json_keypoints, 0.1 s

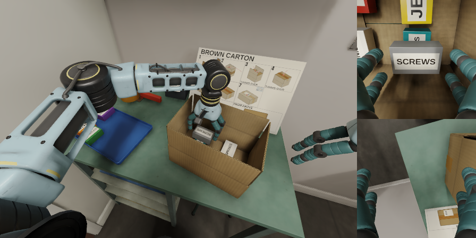R 354 -230 239, 0 0 -100, 23 97 0, 112, tips 18 -66 131, 19 66 131, -19 66 131, -19 -66 131. L 504 44 90, 0 0 -100, 23 97 0, 84, tips 19 50 131, 19 -50 131, -19 -50 131, -19 50 131. Base. Head 18 46. Camera 131 24 511, 66 22 -72, 31 -95 0
{"right": {"points": [353.9, -230.2, 358.6, 338.8, -294.6, 238.8, 368.7, -166.3, 238.5], "thumb": [18.1, -66.3, 131.4], "index": [18.6, 65.9, 131.4], "middle": [-18.6, 66.0, 131.3], "ring": [-18.6, -66.0, 131.4]}, "left": {"points": [503.6, 44.1, 209.6, 515.5, 94.8, 89.6, 491.5, -6.6, 89.6], "thumb": [18.8, 50.1, 131.0], "index": [18.6, -50.3, 131.2], "middle": [-18.6, -50.1, 131.4], "ring": [-18.6, 50.0, 131.5]}, "base": [0.0, 0.0, 0.000], "head": [0.317, 0.795]}

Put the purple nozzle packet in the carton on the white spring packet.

{"right": {"points": [353.5, -230.1, 358.8, 338.5, -294.6, 239.0, 368.4, -166.3, 238.6], "thumb": [18.2, -66.3, 131.4], "index": [18.6, 65.8, 131.5], "middle": [-18.6, 65.9, 131.3], "ring": [-18.6, -66.0, 131.5]}, "left": {"points": [503.5, 43.8, 283.2, 515.3, 94.4, 163.2, 491.3, -6.7, 163.2], "thumb": [18.8, 49.9, 131.0], "index": [18.6, -50.0, 131.3], "middle": [-18.6, -49.6, 131.4], "ring": [-18.6, 50.4, 131.4]}, "base": [0.1, 0.1, 0.000]}
